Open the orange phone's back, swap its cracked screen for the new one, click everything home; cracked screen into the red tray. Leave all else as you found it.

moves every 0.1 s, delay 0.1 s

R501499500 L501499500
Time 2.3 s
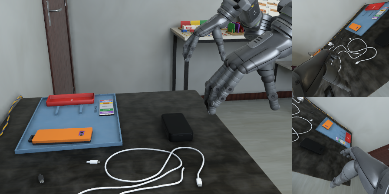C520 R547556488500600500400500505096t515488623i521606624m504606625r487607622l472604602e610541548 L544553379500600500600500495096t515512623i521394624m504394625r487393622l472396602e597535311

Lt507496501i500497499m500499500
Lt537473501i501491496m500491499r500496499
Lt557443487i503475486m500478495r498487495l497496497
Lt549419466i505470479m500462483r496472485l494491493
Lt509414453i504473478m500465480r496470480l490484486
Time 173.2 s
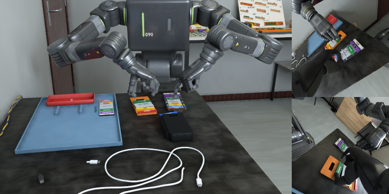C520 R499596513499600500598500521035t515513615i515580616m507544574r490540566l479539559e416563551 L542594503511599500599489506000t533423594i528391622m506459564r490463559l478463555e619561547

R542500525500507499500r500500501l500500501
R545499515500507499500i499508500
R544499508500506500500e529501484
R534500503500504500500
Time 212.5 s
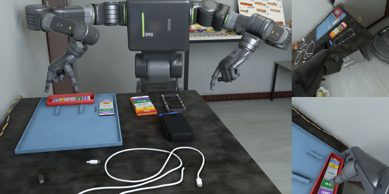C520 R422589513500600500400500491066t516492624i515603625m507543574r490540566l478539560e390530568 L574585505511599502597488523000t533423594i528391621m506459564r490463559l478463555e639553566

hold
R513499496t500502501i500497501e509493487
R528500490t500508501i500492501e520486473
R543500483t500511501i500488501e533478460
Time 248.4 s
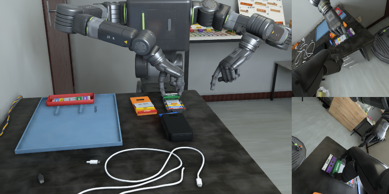C520 R524596517500600500600500509030t515515624i514575625m506545563r490543556l478542551e429529537 L574585505511599502597489523000t533423594i528391621m506459564r490463559l478463555e639552565

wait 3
R499501501499499500500
R499503501
R499504501
R499503501
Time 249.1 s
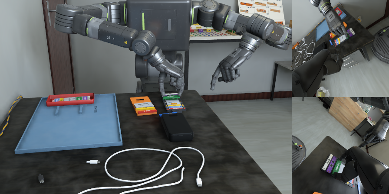C520 R524597517500600500599500510030t515515624i514575625m506545563r490543556l478542551e429529537 L575585505511599502597489523000t533423594i528391621m506459564r490463559l478463555e639552566

R499504501
R498505501
R497507501
R497510500
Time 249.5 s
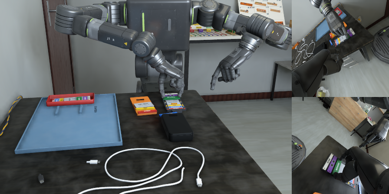C520 R524597517500600499599500510030t515515624i514575625m506545563r490543556l478542551e429530537 L574585505511599502597489523000t533423594i528391621m506459564r490463559l478463555e639552566

R496511500
R496512500
R496513500501500501500
R496512500
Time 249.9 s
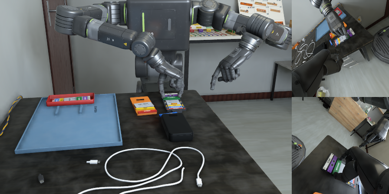C520 R524598517501600499599499510030t515515624i514576625m506545563r490543556l478542551e429531537 L575585505511599502597489523000t533423594i528391621m506459564r490463559l478463555e639552565

R497508501
R498504501
R499502501
R499500501i503481496
Rt501515498i502487498m500500503r500499502l500499501
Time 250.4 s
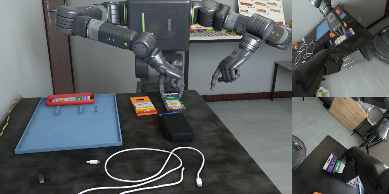C520 R524598517500600500599500510030t515515624i514576625m506545563r490543556l478542551e429531537 L575586505511599502597489523000t533423594i528391621m506459564r490463559l478463555e639553565

R500500501t500505500i501497500m500499506r500499504l500499503
Rt500499500i500504500m500501508r500497507l501498507
Rt500498500i500505500m500499508r500498507
R499500501i500506500m500500505r500499505
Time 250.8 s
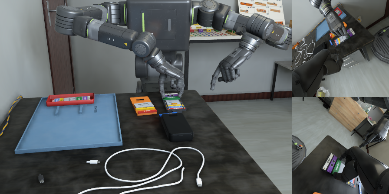C520 R524598517500600500599500510030t515515624i515576625m506544568r490541560l478540555e429530537 L574585505511599502597489523000t533423594i528391621m506459564r490463559l478463555e639552565

Rt500497500i500505500m500499503l500500502
Ri500503500r500500502
Ri500499500r500500501l500500501
Rt500497500
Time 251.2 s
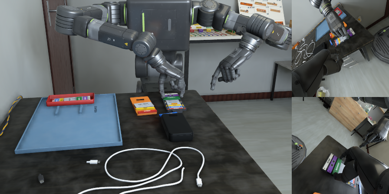C520 R524598517500600500599500510034t515514624i515581625m506543574r490540566l479539559e429530537 L575585505511599502597489523000t533423594i528391621m506459564r490463559l478463555e639552566

hold
hold
R492492497500498500500e496496502
R484485491500497500500
R470486480500494499500t500500501
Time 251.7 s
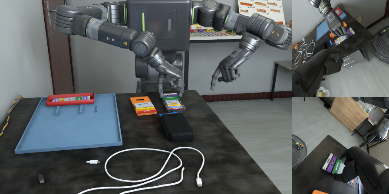C520 R522596516499600500599501512035t515512624i515580625m506543574r490540566l479539559e429530537 L575585505511599502597489523000t533423594i528391621m506459564r490463559l478463555e639552566

R459494473500492500500t500501500
R452499469500490500500t500502500
R455499471500490500500e489508506
R464499478500492500500
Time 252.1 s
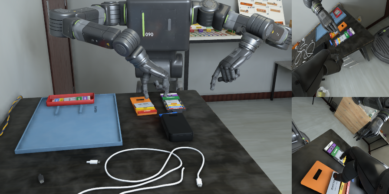C520 R506594505500600500597500523034t515513624i515580625m506543574r490540566l479539559e422533540 L574585505511599502597489523000t533423594i528391621m506459564r490463559l478463555e639552566

R475499484500495500500
R487500492
hold
R499500501
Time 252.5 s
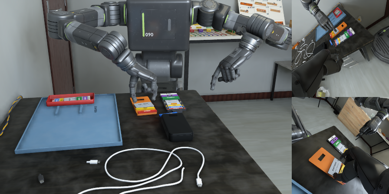C520 R498594499500600500596500529034t515513624i515580625m506543574r490540566l479539559e420535541 L574585505511599502597489523000t533423594i528391621m506459564r490463559l478463555e639552566

hold
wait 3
R499504501
R499508502
R499510502
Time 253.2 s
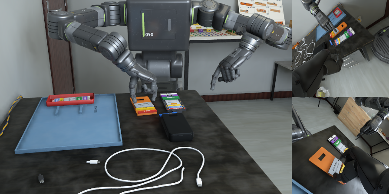C520 R498595499500600500596500529034t515513624i515580625m506543574r490540566l479539559e420535541 L575585505511599502597489523000t533423594i528391621m506459564r490463559l478463555e639552566

R499507501
R499504501
hold
Rt500502500i500497500
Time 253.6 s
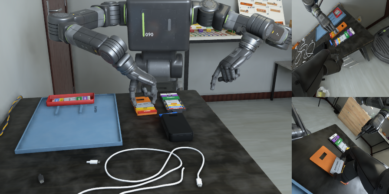C520 R498598499500600500596500529034t515513624i515580625m506543574r490540566l479539559e420537541 L575585505511599502597489523000t533423594i528391621m506459564r490463559l478463555e639552566

Rt500505500i500495500
hold
Ri500495500
Rt500504500i500495500
Rt500504500i500495500
Rt501500500i500495500
Rt500507499i501493499m500500499r500500499
Rt501514498i502486498m500500497r500500497l500500497
Rt502520497i503481496l501500497
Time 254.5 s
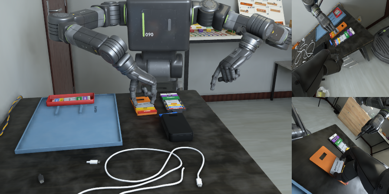C520 R498597499500600500596500529029t515515624i515576625m506543573r490540565l479539559e420537541 L575585505511599502597489523000t533423594i528391621m506459564r490463559l478463555e639552566

Rm500500497r500500497
R499502501m500500497r500500497l501501498
Rm500500497l500500498
Rm500500497r500500497l500500498
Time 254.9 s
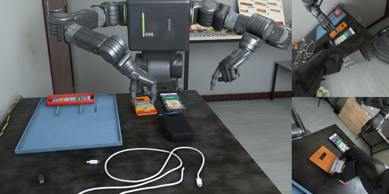C520 R498597499500600500596500529029t516516625i515575626m506543569r490540561l479540556e420537541 L574585505511599502597489523000t533423594i528391621m506459564r490463559l478463555e639552566

Rm500500497l500500498
Rm500500497r500501497l500501498
hold
Rm500501498r500501498l500501498
R499499501
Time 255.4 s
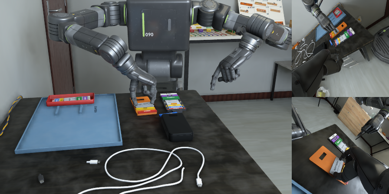C520 R498597499500600500596500529029t516516625i516575626m506544565r490541558l479540553e420537541 L574585505511599502597489523000t533423594i528391621m506459564r490463559l478463555e639552566

R499492501
R504486503m500501498r499501499l500501499
R513485506500502500500e504489498
R526490511500505500500e509489495
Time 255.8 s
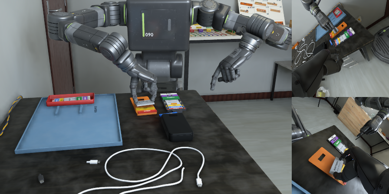C520 R499594499500600500596500528030t516516625i516576626m506545563r490542556l478542551e420536541 L574585505511599502597489523000t533423594i528391621m506459564r490463559l478463555e639552566

R540494514500508500500r500502499e516490492
R547498517500509500500e521493489
R548499517499509500500e524492489
R539503515499507500500e521495491
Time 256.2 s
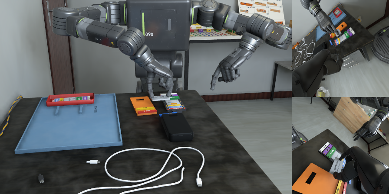C520 R515593505499600500598501518030t516516625i516576626m506545562r490543556l478542551e426531538 L575586505511599502597489523000t533423594i528391621m506459564r490463559l478463555e639552566

R525507510500504499500e516500494
R511510505500502499500e508504497
Re503504499
R500501501
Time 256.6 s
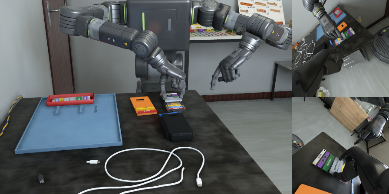C520 R524596508500600500599500513030t516516625i516576626m506545562r490543556l478542551e432531535 L575585505511599502597489523000t533423594i528391621m506459564r490463559l478463555e639552566

hold
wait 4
R499500500500502500500
R498501500500503500500
R498501500
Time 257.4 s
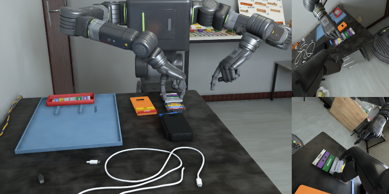C520 R524596508500600500599500512030t516516625i516576626m506545562r490543556l478542551e432531535 L575585505511599502597489523000t533423594i528391621m506459564r490463559l478463555e639552566

R499501501500501500500
R499502501
R499502501
R499503501
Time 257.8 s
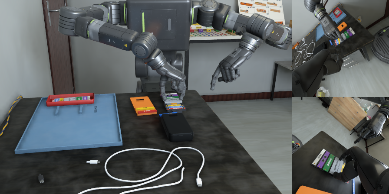C520 R524597508500600500600500510030t516516625i516576626m506545562r490543556l478542551e432531535 L575585505511599502597489523000t533423594i528391621m506459564r490463559l478463555e639552566

R498505501
R497507501
R497509501
R496510501
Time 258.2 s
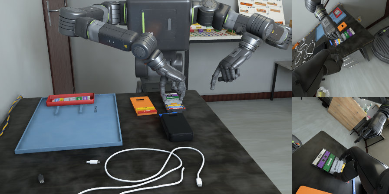C520 R524598508500600500600500510030t515516625i516576626m506545562r490543556l478542551e432532536 L575585505511599502597489523000t533423594i528391621m506459564r490463559l478463555e639552566

R496512501
hold
hold
R497508501
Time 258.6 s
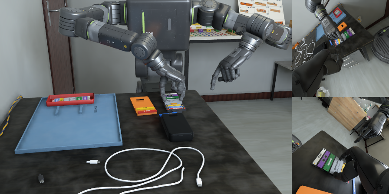C520 R524598508500600499600500510030t516516625i516576626m506545562r490543556l478542551e432532536 L575585505511599502597489523000t533423594i528391621m506459564r490463559l478463555e639552566

R498504501
R499501501
R499500501m500500501
R499499501t500514497i500486497m500499503r500499502l500499501
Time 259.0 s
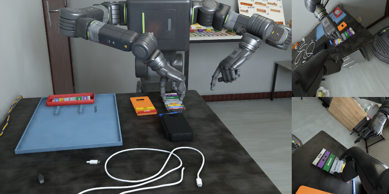C520 R524598508500600500600500510030t516516625i516576626m506545562r490543556l478542551e432532535 L574586505511599502597489523000t533423594i528391621m506459564r490463559l478463555e639552565

Rt500505499i500497499m500499506r500498506l501499503
Rt499498500i499504500m500498508r500499506l501498507
Rt500498500i500505500m500499508r500499504l500499504
Rt499497500m500500506r500500502
